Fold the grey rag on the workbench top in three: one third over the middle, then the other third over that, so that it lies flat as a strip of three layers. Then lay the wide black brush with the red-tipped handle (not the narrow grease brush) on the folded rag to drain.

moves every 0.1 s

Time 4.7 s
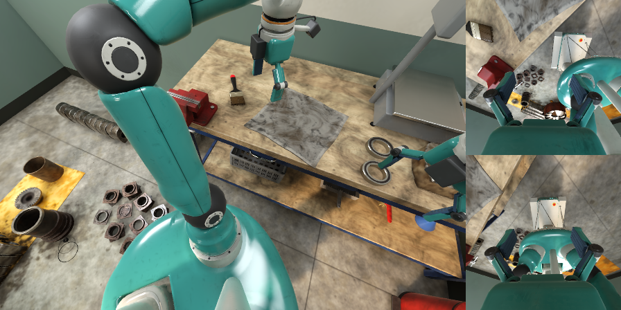C560 R584587277500600500535500406096e552542215 L523583346500600500535500406096e468535301

R500499500 L500499500500500500460
L499504502500498500460
L499511506500496500460
L498522511500493500500
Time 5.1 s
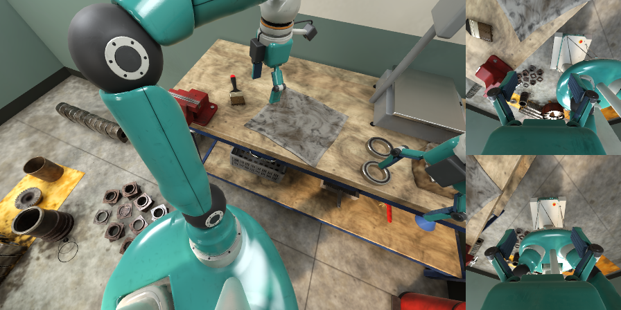C560 R584587277500600500535500406096e552543215 L523586347500600500539500408085e468535301

L497531515500490500460
L496538518500487500461
L496542520501486500500
L496543521501485500500
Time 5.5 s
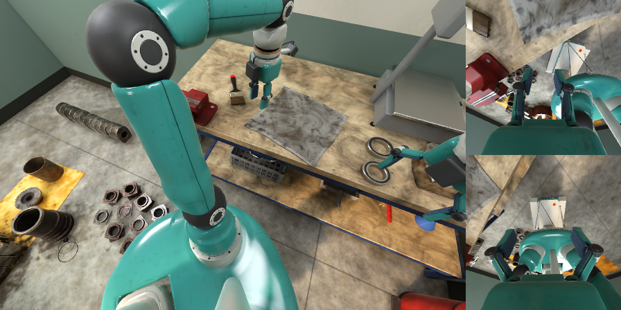C560 R584587277500600500535500406096e552542215 L521603355500600500556500417041e472535303

L497543521500485500500
L497542521500486500500
L497542521501486500500
L496542519501487500500
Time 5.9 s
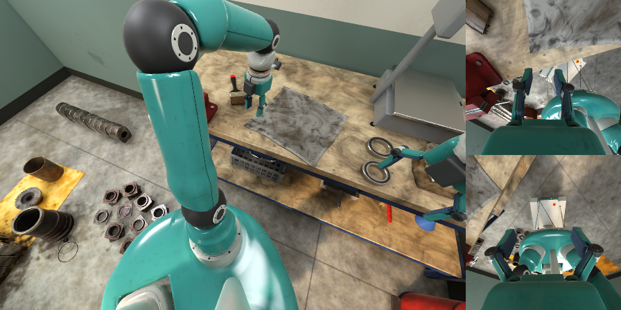C560 R584587277500600500535500406096e552542215 L520622364500600499572500431041e478537311

L497540517501489500500
L498533512501492500500
L499524506501496500500
L499513502501498500500
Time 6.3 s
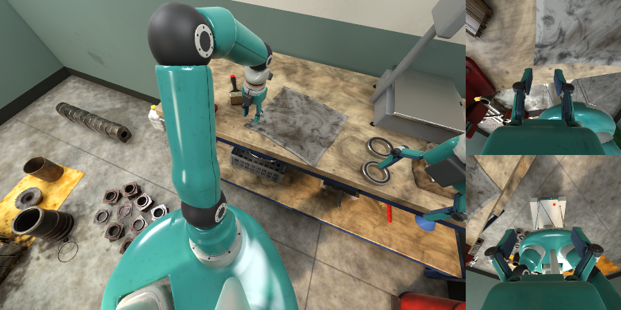C560 R584587277500600500535500406096e552542214 L519635369500600500579500438041e482540318

L499504500
hold
hold
hold
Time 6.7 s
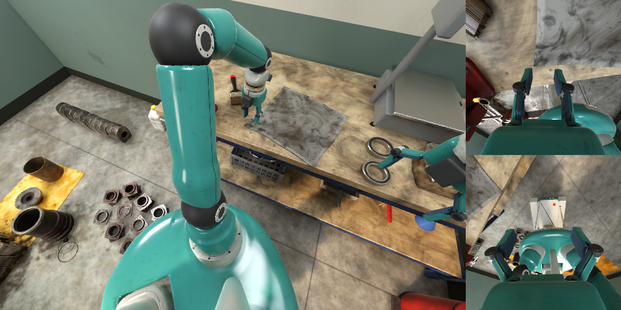C560 R584587277500600500535500406096e552542215 L519636369500600500579501439041e483541319

hold
hold
L500497500
hold
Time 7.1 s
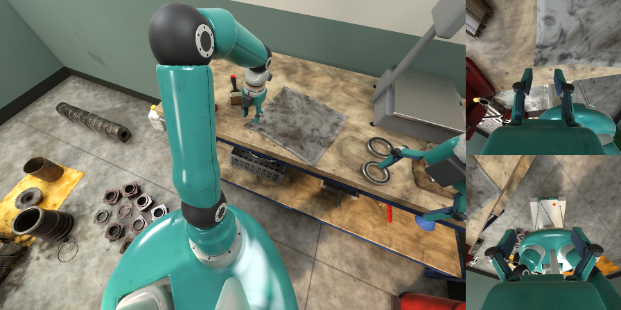C560 R584587277500600500535500406096e552542215 L519636369500600500579501439041e483541319

hold
hold
L500507501500499500500
L500516502500498500500
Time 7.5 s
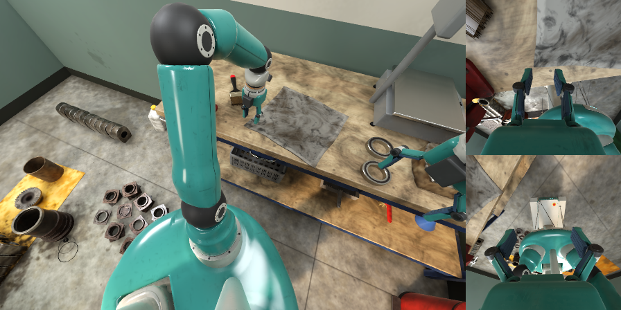C560 R584587277500600500535500406096e552543215 L520638369500600500580501439040e483541319

L500522503499497500500
L500523504500496500500
L500519502
L500513500
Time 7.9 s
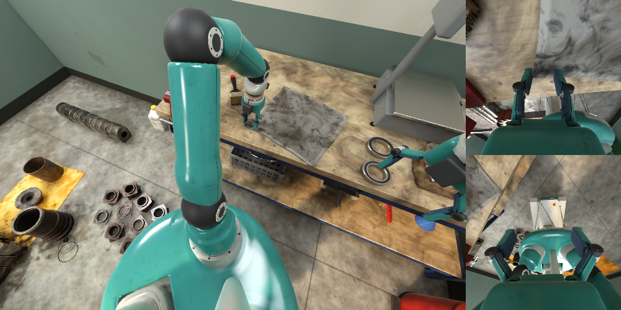C560 R584587277500600500535500406096e552542214 L520647370499600500582500443041e485544324

L499506500
L499501500
hold
hold
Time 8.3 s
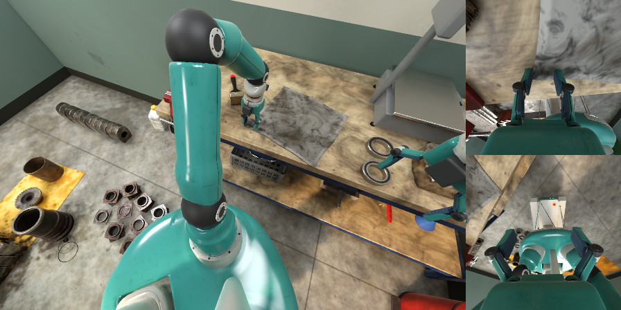C560 R584587277500600500535500406096e552542215 L520648370500600500582500443041e486545325

L500501500
L500502500
L499502500
hold
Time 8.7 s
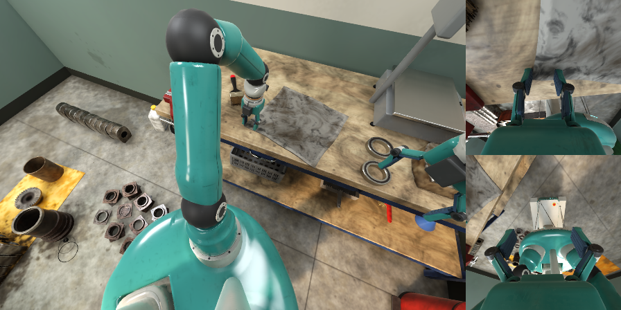C560 R584587277500600500535500406096e552543215 L520648370500600500582500443041e486545326

hold
L502501498500500500490
L503501497500500500490
L504501496500500500490
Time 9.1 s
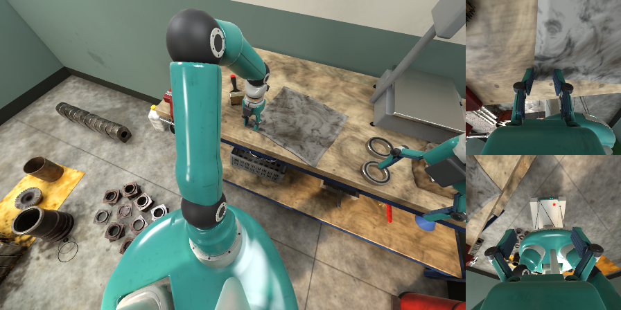C560 R584587277500600500535500406096e552543215 L521648370500600500582500443034e486545325

L505501496500500500490
L503502497500500500490
L502501498500500500490
L501501499500500500490
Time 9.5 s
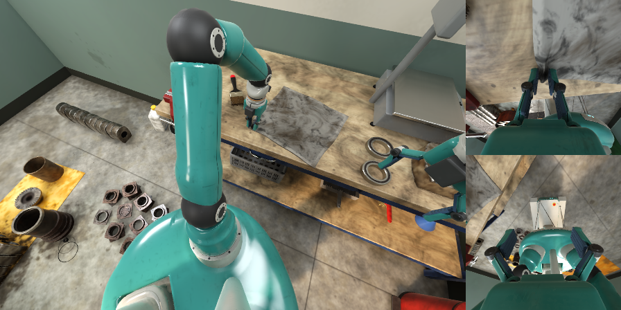C560 R584587277500600500535500406096e552542215 L522648369500600501582500443017e486545325

L501501499499500500491
L504495496499501500493
L508487493500501501495
L513478489501501501500
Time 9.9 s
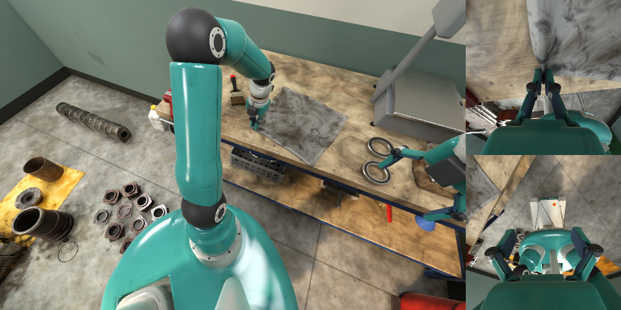C560 R584587277500600500535500406096e552542214 L524646367500600500582500442005e487544324

L516472485500502500500
L519474482500503500500
L522480481500503500500
L524493480500503500490
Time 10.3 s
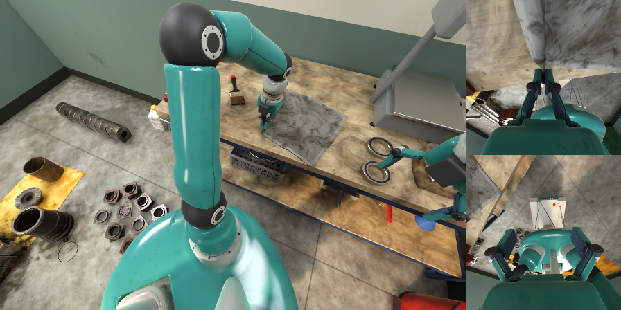C560 R584587277500600500535500406096e552543215 L533636359499600501579501439005e486541319

L523505481
L521515482499502499500
L518520484499503499500
L514518488
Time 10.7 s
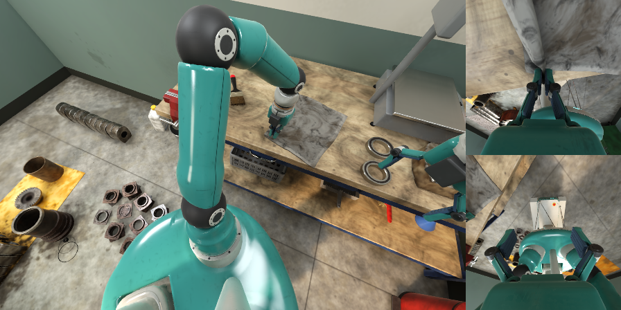C560 R584587277500600500535500406096e552542215 L542643352500600500577500436005e492542320

L510514491
L506507495
L502502498500501500500
hold
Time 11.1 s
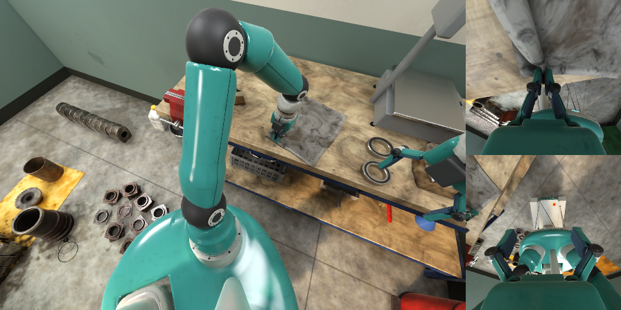C560 R584587277500600500535500406096e552542215 L544646350500600500577500436005e495543322

hold
L499499500500500500535
hold
hold
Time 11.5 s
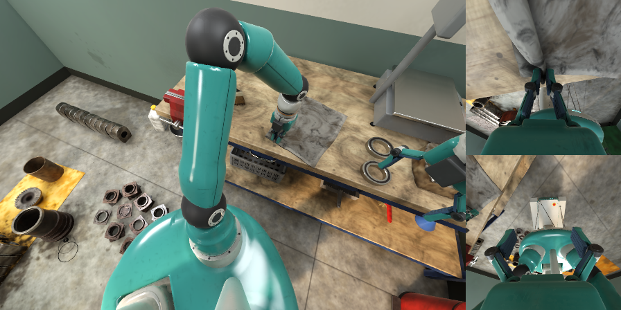C560 R584587277500600500535500406096e552542215 L544646350500600500577500436010e495543322

hold
hold
hold
L501498499
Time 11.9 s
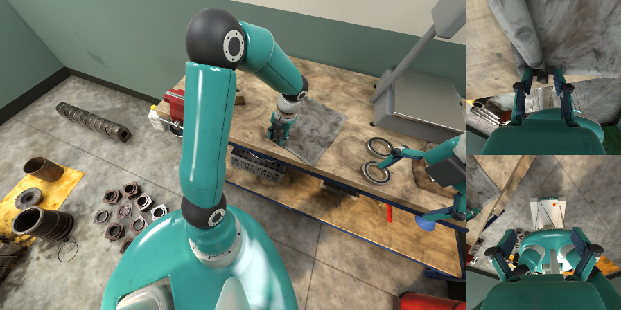C560 R584587277500600500535500406096e552542215 L544646350500600500577500436040e495543322

L507498493
L514498487
L521496482
L523491483
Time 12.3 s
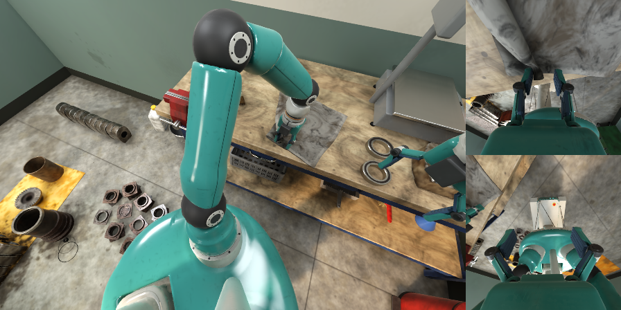C560 R584587277500600500535500406096e552542215 L551645344500600500577500436040e497543321

L514479495501500499500
L504470513
L501476533502499497500
L504490547504498497500
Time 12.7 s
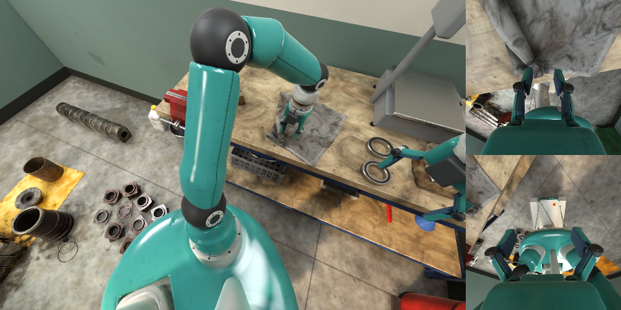C560 R584587277500600500535500406096e552543215 L554635353503600503577500437040e497542320

L506499553505498497500
R500499500 L507500554505498497500
L506499553505498496500
L506499553505498496500
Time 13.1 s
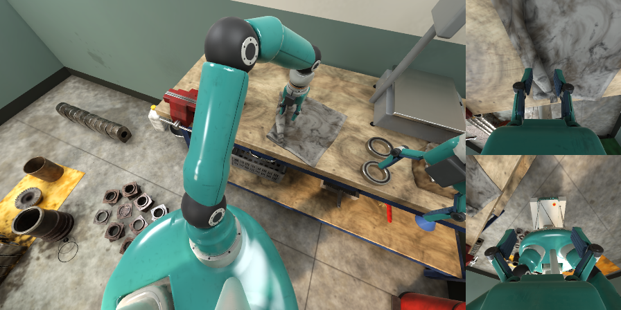C560 R584587277500600500535500406096e552542214 L557636375507599509579500439040e501548327

L506500554505498496500
L506500554505499496500
L506499554506499496500
L506499553506498496500
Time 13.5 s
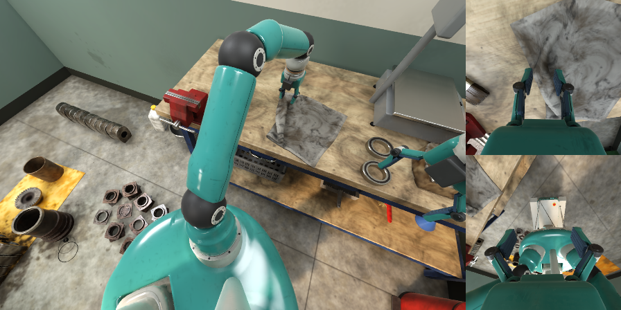C560 R584587277500600500535500406096e552542214 L559636398512598516580500441040e506557336

L506499552505498497500
L506500548505498497500
L505500538504499497500
L503499525503499498500
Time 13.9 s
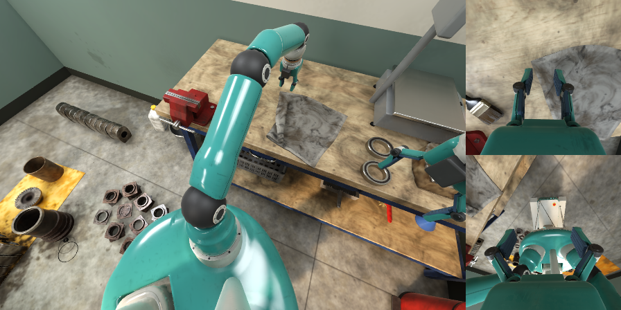C560 R584587277500600500535500406096e552542214 L562636416515597521582499442040e511571344

L501498513
hold
hold
hold
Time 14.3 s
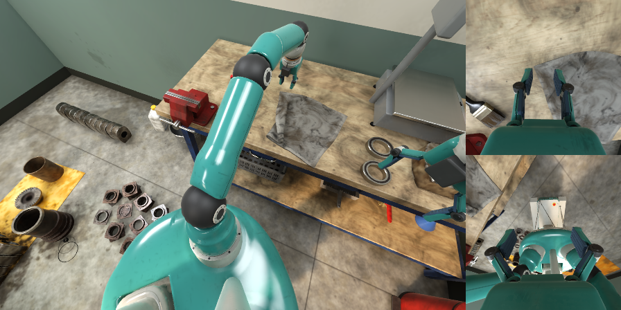C560 R584587277500600500535500406096e552542214 L562636418516596522582500443040e513574345

L498507499
L497516499
L496522500499500501500
L496522500
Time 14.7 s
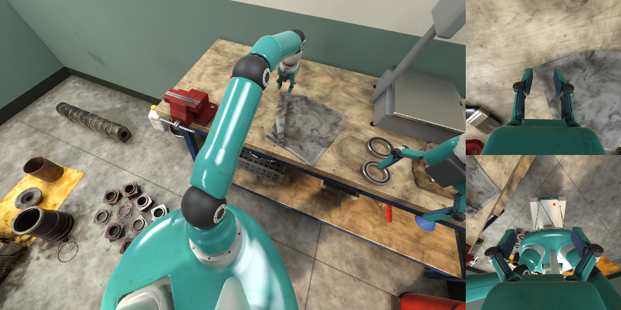C560 R584587277500600500535500406096e552542214 L561643418515597521582500443040e513575346

L497519499
L499512499
L499506500
hold
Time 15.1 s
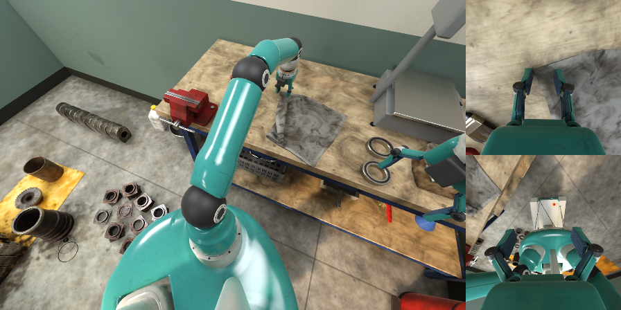C560 R584587277500600500535500406096e552542215 L561648418515597521582500443040e512576347

hold
L500500500
L500500500500500500460
L501500499
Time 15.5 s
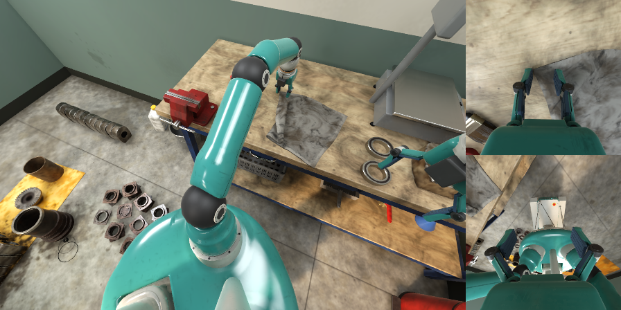C560 R584587277500600500535500406096e552542215 L561648418515597521582500443040e512576347

L503500498
L504500497
L503500497
L502501498
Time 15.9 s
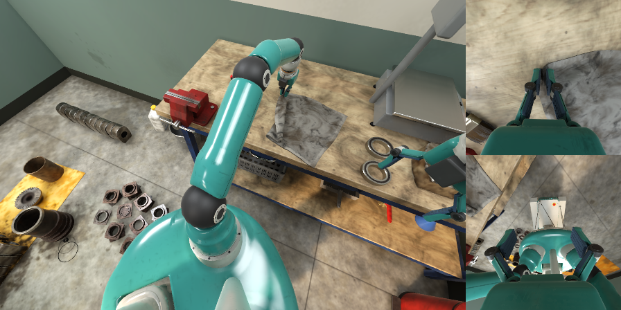C560 R584587277500600500535500406096e552542215 L562648417515596521582500443006e513576347

L501501498
L501501499
L502500499
L505494497500499500500
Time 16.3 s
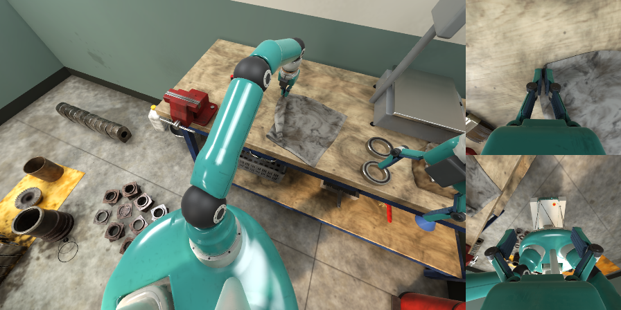C560 R584587277500600500535500406096e552542215 L563648417515596522582500443005e513576347

L510487495501498499500
L514478493502497497500
L518471491502497496500
L520470490503496496500
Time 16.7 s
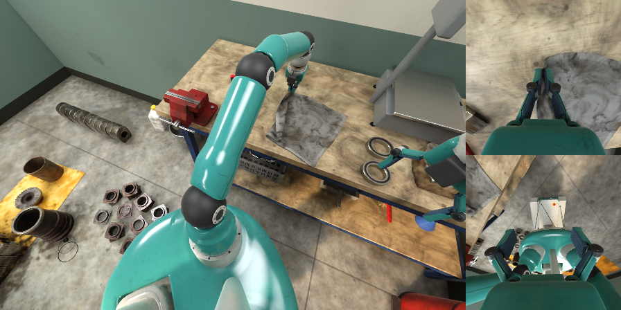C560 R584587277500600500535500406096e552542215 L569639413518595525584498446005e515572344

L523473490503496497500
L526483489503495497500
L527493488503494498500
L526506488503494499500
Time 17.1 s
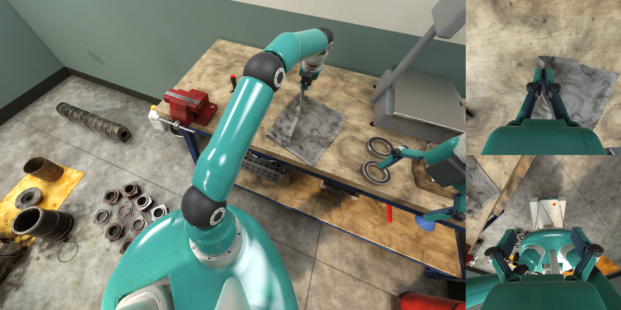C560 R584587277500600500535500406096e552542214 L580633408519593531588498453005e519570340

L524514490503495499500
L522520491502496500500
L519521492502496500500
L516518493502496500500
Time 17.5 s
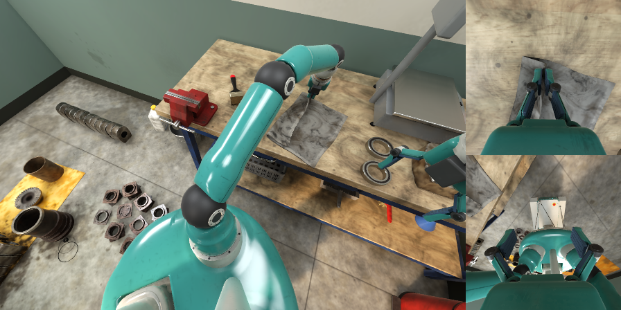C560 R584587277500600500535500406096e552542214 L589642405516592535591499459005e526574338

L512513494501497500500
L506507496
hold
hold
